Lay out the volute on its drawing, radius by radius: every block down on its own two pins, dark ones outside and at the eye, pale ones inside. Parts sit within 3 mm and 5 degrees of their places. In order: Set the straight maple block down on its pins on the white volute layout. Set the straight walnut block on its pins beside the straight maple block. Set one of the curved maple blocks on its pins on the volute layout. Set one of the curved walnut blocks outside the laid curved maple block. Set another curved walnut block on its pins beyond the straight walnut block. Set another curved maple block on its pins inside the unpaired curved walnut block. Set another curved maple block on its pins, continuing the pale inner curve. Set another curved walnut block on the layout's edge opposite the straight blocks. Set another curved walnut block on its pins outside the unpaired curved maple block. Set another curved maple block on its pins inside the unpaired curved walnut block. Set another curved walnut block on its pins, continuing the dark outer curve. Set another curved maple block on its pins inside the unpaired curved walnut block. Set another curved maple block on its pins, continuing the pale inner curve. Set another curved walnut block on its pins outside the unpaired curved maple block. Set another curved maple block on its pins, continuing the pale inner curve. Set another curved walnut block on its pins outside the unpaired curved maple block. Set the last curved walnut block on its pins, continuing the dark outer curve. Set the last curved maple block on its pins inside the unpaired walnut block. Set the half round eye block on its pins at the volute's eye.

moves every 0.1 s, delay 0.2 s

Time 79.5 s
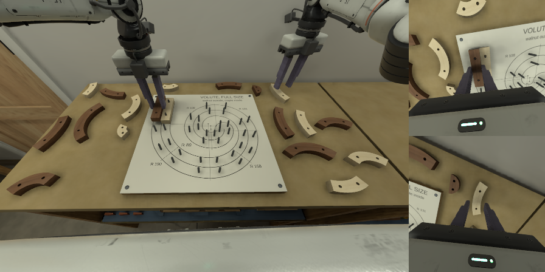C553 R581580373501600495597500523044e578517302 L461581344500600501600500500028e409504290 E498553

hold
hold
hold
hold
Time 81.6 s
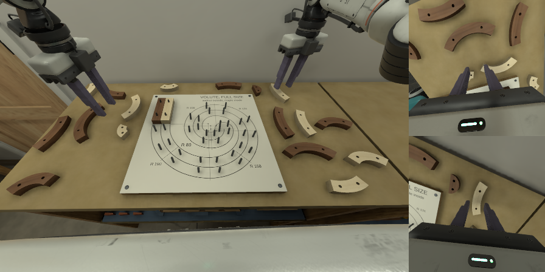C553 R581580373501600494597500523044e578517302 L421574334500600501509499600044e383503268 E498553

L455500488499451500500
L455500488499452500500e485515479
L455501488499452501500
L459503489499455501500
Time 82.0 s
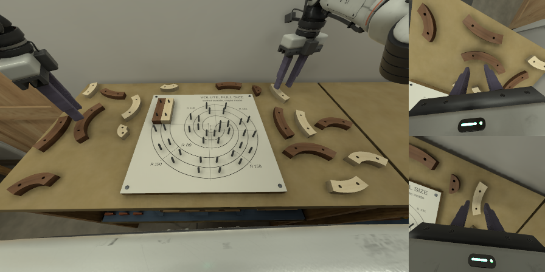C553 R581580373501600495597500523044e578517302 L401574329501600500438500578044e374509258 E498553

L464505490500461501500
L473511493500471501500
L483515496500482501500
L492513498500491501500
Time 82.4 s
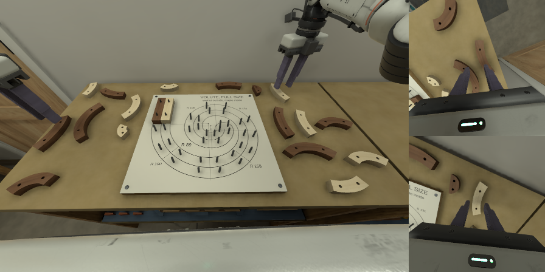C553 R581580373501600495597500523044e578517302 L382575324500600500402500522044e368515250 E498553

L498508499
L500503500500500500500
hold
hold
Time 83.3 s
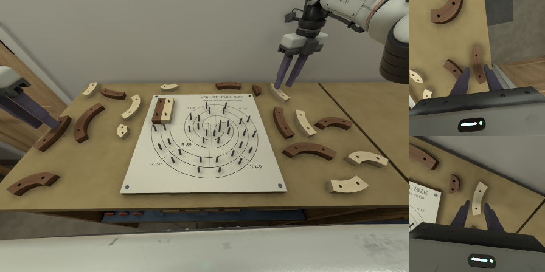C553 R581580373501600495597500523044e578517302 L377580323500600500400500504044e367517249 E498553

R500514501
R500513500
R500510500500500500473
R500506500
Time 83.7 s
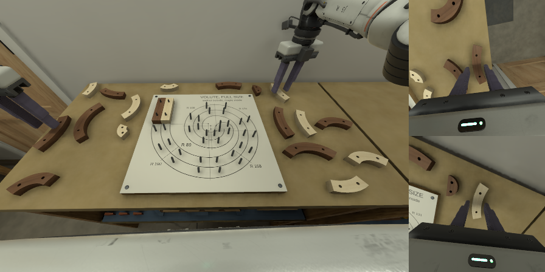C553 R581586373501600495597500522044e580518301 L377580323500600500400500504044e367517249 E498553

hold
hold
R500500500
hold
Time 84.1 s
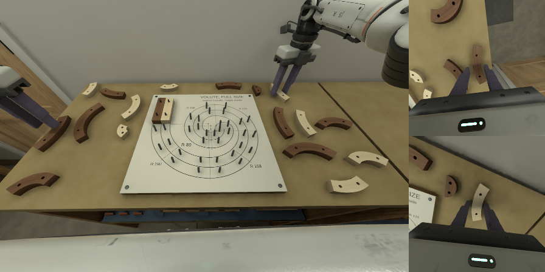C553 R581588373501600495597500522031e581519301 L377580323500600500400500504044e367517249 E498553

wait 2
R500499500
R500495500
R500487500
R499473500500499500500
R498463498500497500500
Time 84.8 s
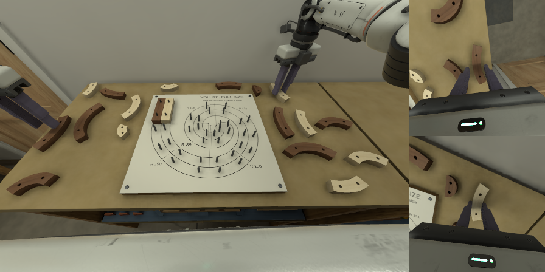C553 R581587373501600495597500522029e581518301 L377580323500600500400500504044e367517249 E498553

R496467496500490500500
R493477493499482500500
R488489489499472500500
R484496485500463500500
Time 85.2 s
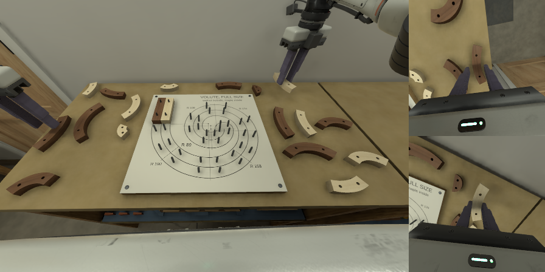C553 R580574373502600496596500530029e579513301 L377580323500600500400500504044e367517249 E498553

R482499483500458501500
R481500483500455501500
R481501483499454500500
R481500482499454500500
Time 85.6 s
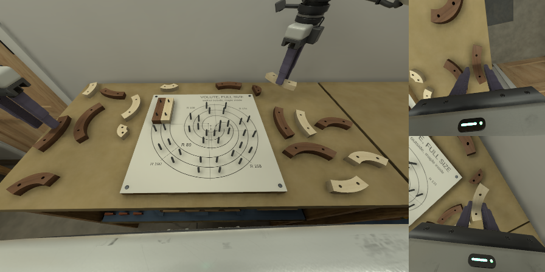C553 R573571367504600497567500574029e586505295 L377580323500600500400500504044e367517249 E498553

R481500482500455500500
R481499483500455501500
R481500483499454501500
R481500483499454500500
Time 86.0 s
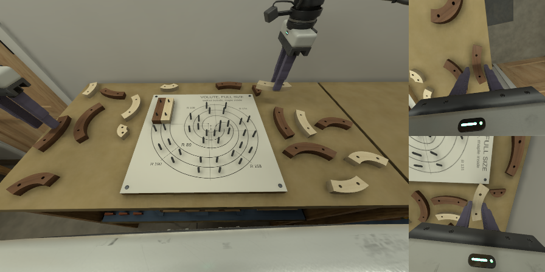C553 R565571359506600500503500600029e593502291 L377580323500600500400500504044e367517249 E498553

R480500482500454500500
R481500482500455500500
R481500483500455500500
R481500483499454500500
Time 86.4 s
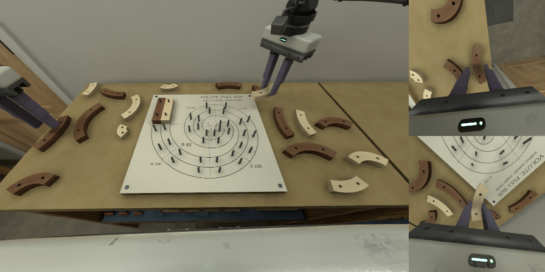C553 R556571351504600503437500577029e597501288 L377580323500600500400500504044e367517249 E498553

R481500483499454500500
R481500483499454501500
R481500482499454501500
R481501482500454500500e501501500
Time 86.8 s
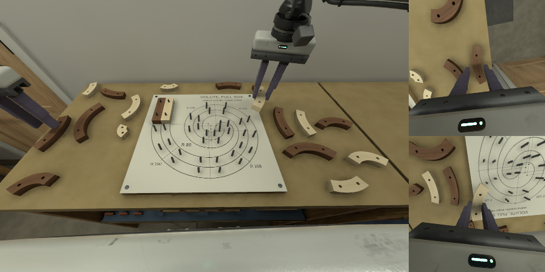C553 R547571344502600505402501518029e600503287 L377580323500600500400500504044e367517249 E498553

R481500483500454500500
R480499483500454500500
R481500483499454500500
R481501483499455500500
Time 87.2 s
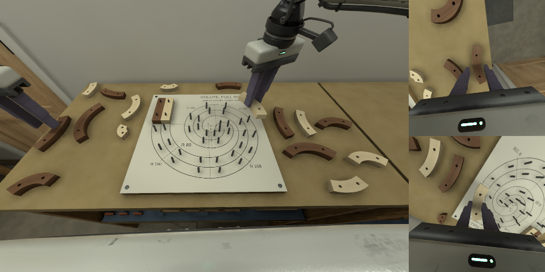C553 R539571336498600505414500449029e600504288 L377580323500600500400500504044e367517249 E498553

R481500482500455501500e494503505
R481500482500454500500e493502505 Le499504500
R481500483500454500500e490503507
R481500483499454500500e489505508
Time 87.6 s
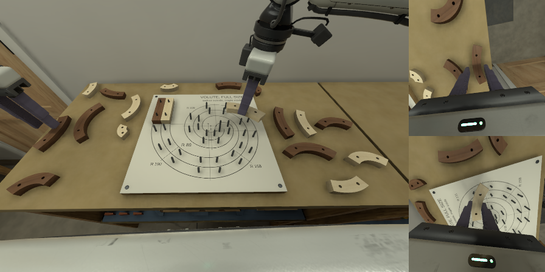C553 R530571329495600502467500406029e598506290 L377581323500600500400500504044e367517249 E498553

R481500483499454500500e488504508
R481500483500454500500
R481500482500454500500
R481500482499454500500
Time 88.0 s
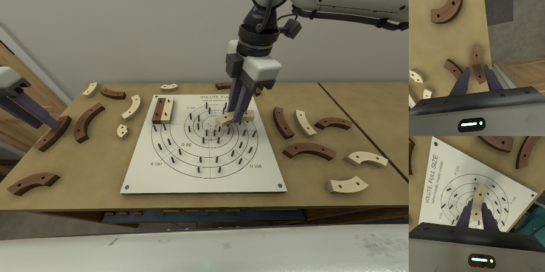C553 R521571321495600498537500407029e593508293 L377581323500600500400500504044e367518249 E498553

R481500483499454500500
R480500483500455501500e482502507
R481500483500455501500e481501506
R481500483500454500500e479503507
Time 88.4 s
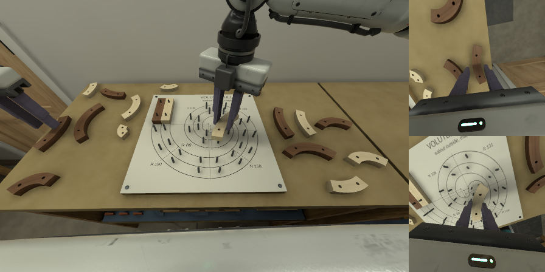C553 R513571313498600495589500454029e586511297 L377581323500600500400500504044e367518249 E498553

R481500483500454500500e477504507
R481500483500454500500e477503506
R481500483500454500500
R481500483500455500500
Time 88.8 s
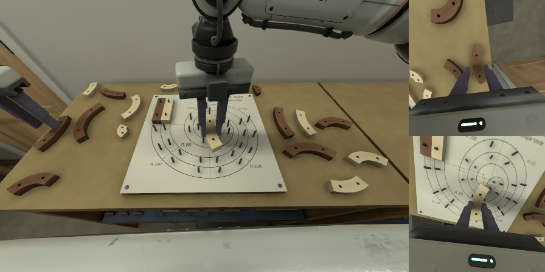C553 R504571306501600495598500522029e577511300 L377580323500600500400500504044e367518249 E498553

R483501484500458500500
R485502486500464500500
R491502492499479500500
R497500498500493500500
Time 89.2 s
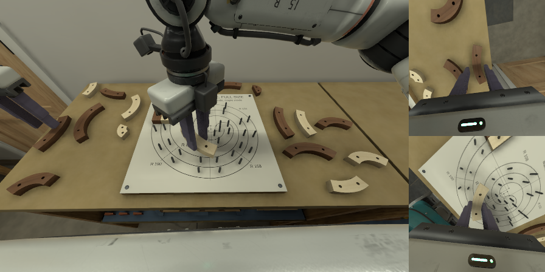C553 R496571298504600497561500579029e567514303 L377580323500600500400500504044e367518249 E498553

R500500500500499501500
hold
R500500500500499500500
R497503498500494499500
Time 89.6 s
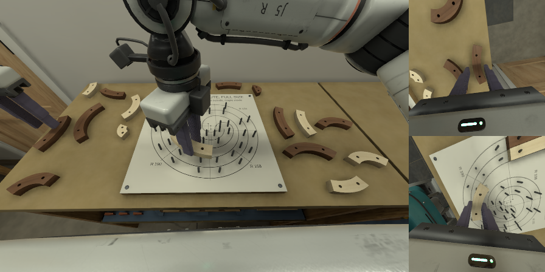C553 R493572296505600498545500589029e564515303 L377580323500600500400500504044e367518249 E498553

R495507496500490500500
R497506497500493500500
R499504499500497500500
hold
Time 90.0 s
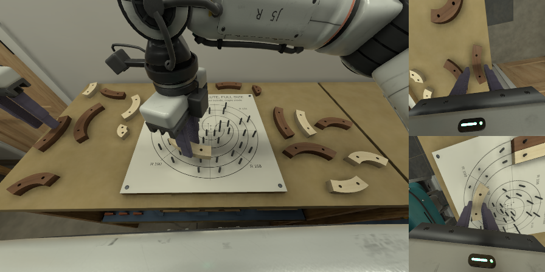C553 R492573296505600498537500593029e563516304 L377580323500600500400500504044e367518249 E498553

hold
hold
R500502499
R500505499500499501500
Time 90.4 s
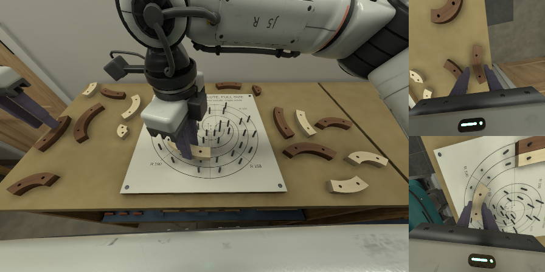C553 R492575295505600498535500594029e563516304 L377580323500600500400500504044e367518249 E498553

R500506500
R500506500
R500506500
R500508500
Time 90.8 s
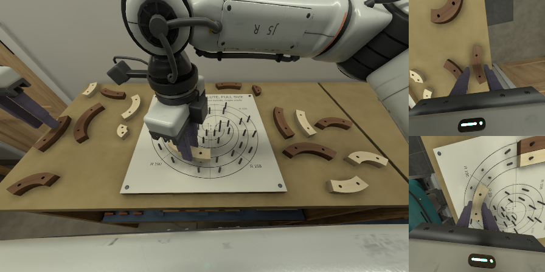C553 R492577295504600498534500594029e563517304 L377580323500600500400500504044e367518249 E498553

R500512500
R500514500
R500511500
R500508500500500500510
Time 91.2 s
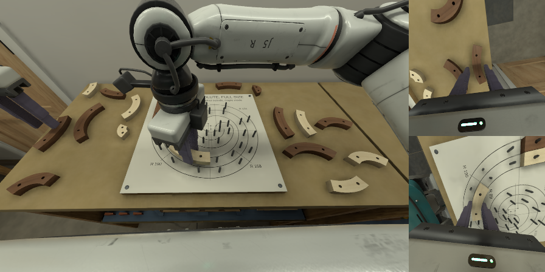C553 R492581295504600498534500594029e563520304 L377580323500600500400500504044e367518249 E498553

R500505500500500500506
Re501498500
R500502500
hold
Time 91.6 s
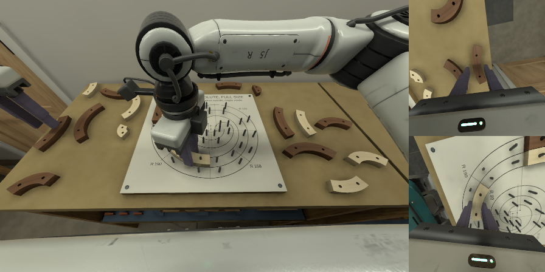C553 R492584295504600498534500594029e563522305 L377580323500600500400500504044e367519249 E498553

hold
R500499500
R500493500
R500487500
R500479500
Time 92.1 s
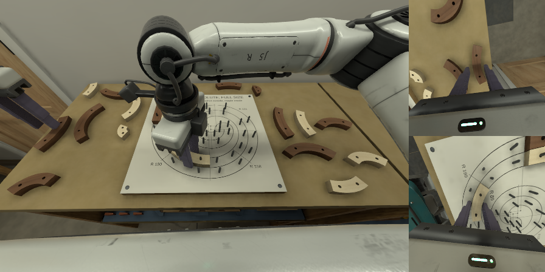C553 R492585295504600498534500594035e564521305 L377581323500600500400500504044e367519249 E498553

R501474501500501500509
R507482504500504500500
R516493508500507500500
R529498515501513500500
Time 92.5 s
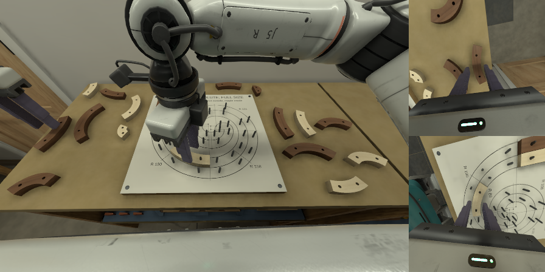C553 R492576295504600498534500594035e564517304 L377581323500600500400500504044e367519249 E498553

R541500520501519500500
R549500524501523500500e549500489
R553500527501526500500
R554500527501526500500
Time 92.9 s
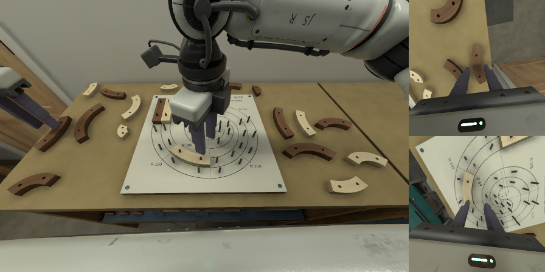C553 R504574301503600498552500585044e577517302 L377581323500600500400500504044e367519249 E498553

R555501527501526500500
R555500527501526500500
R555500527501526500500
R554500528501526500500e531503477
